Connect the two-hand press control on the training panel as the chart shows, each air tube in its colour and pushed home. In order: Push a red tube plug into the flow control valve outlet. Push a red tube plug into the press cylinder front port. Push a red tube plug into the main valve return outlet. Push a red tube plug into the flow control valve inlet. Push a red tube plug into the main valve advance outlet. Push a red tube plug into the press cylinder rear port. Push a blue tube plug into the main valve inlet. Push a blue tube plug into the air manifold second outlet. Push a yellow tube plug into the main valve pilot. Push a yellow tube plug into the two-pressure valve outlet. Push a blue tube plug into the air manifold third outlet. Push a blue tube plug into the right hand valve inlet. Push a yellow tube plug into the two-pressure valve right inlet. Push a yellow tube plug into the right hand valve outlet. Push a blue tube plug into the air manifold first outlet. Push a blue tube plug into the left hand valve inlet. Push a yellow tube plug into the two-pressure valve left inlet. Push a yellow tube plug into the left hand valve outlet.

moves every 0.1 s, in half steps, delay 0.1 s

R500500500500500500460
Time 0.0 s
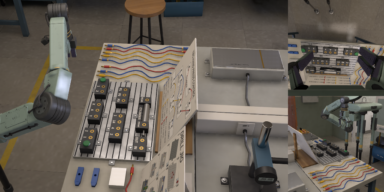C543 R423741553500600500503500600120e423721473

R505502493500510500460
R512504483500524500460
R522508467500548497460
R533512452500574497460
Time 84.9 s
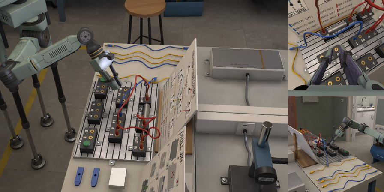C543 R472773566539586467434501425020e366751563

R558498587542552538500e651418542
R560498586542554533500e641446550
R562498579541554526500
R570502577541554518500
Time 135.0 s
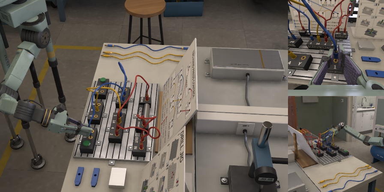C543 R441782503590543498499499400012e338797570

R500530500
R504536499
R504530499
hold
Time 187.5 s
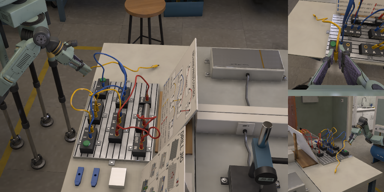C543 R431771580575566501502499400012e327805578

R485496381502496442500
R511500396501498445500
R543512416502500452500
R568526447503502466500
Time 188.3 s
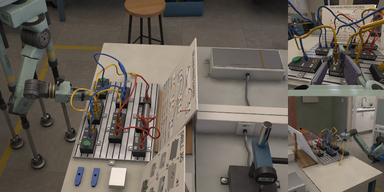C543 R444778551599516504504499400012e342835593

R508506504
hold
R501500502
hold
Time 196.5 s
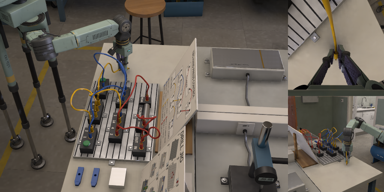C543 R473793619498600498430500571012e395732575

R480442488500466500500
R469440481500448500500
R460442476498434501500
R453450471496428501500
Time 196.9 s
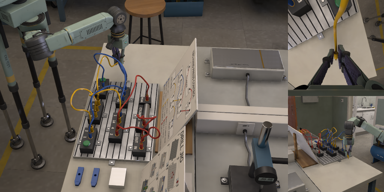C543 R467780615499600497409500541012e389731573

R448462468488426502500e459510484
R444474466481426502500
R442484464474428500500
R440490461469430497500
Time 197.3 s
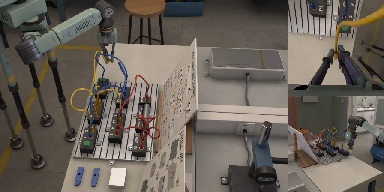C543 R455774608504599485401502487012e378732570

R439494460468430493500
R440496458469430487500e394528484
R445496457470432483500e372536491
R449496456474432480500e363568493
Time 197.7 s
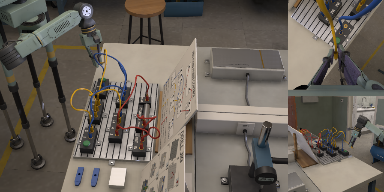C543 R442772598526592469421502439012e355738567

R455496451477432478500e367616495
R463496445481432474500
R469496440484430471500
R474494436488430469500
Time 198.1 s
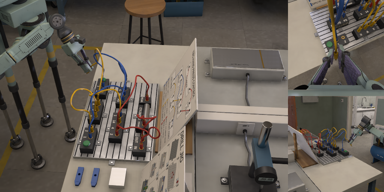C543 R433771587557579479463502407012e328770568

R485494437491434466500
R495494437492436462500
R517502448497450461500
R544512459500466459500
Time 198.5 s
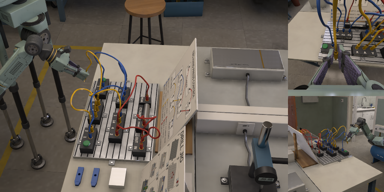C543 R433770574580559507507502400012e324802577

R565526478501480466500
R573536495499494477500
R561536505500500487500
R536528507
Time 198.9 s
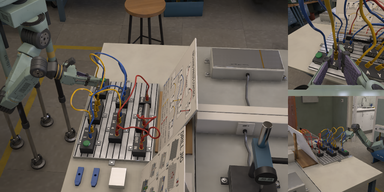C543 R447777572589543515517500401012e334817581

R515516503
hold
hold
hold
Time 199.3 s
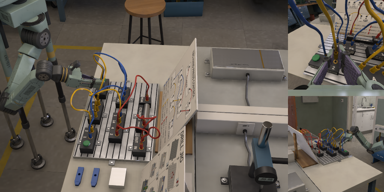C543 R449779572589543515516500401012e335819582

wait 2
R498508501499500498500
R498516504
R500522503
R500524500
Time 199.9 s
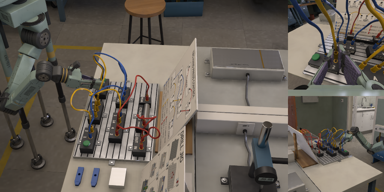C543 R448781573590542514516499401012e334822584

R500530500500500500500
R503534500
R503526500
hold
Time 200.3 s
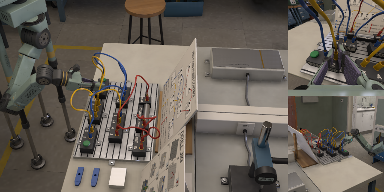C543 R448785572591540514516498401012e334826588

R503510500
R501504502
hold
hold
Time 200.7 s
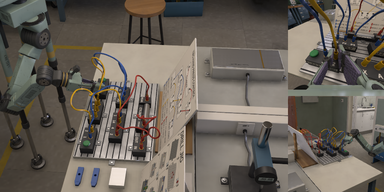C543 R448785572590541514516499401012e334825587

R500500500500500500500
hold
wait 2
R500500500500500500510
R500500500500500500508
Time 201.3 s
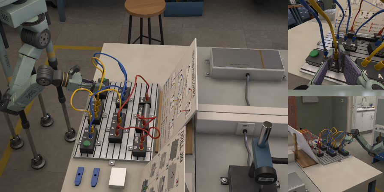C543 R448785572590541514516499401012e334825587

hold
hold
R497498500
R489494499501500502500
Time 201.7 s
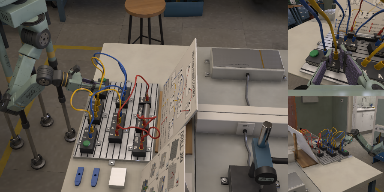C543 R448785572590541514516499401020e334825587

R473486496500500503500
R451470491500500503500
R432452483501504504500
R416438470501514507500
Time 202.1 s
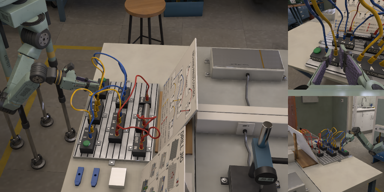C543 R438779570589543513514499401020e328821586

R422440468501518507500
R456466481501512504500
hold
hold
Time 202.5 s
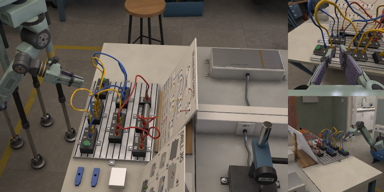C543 R427771566589546505505500400020e322814585

hold
R469472466498518501540
R443448436498536501500
R445448439500534500500
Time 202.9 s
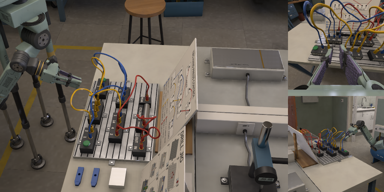C543 R421765559588547493492499400023e317809585

R467466457500522500500
R485484476500512500500
hold
R499500498
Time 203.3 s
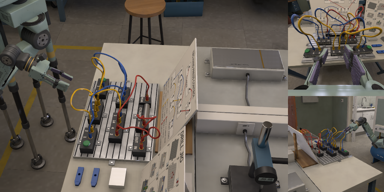C543 R417761553587547484482500402056e314805585

R500500500
hold
hold
hold
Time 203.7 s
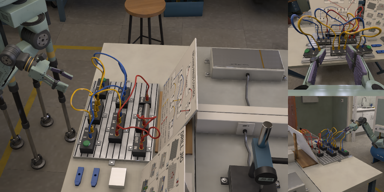C543 R417761553587546484482500402060e314805585

hold
hold
hold
hold
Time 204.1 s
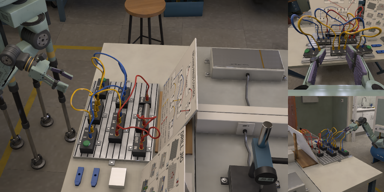C543 R417761553587546484482500402060e314805585

done
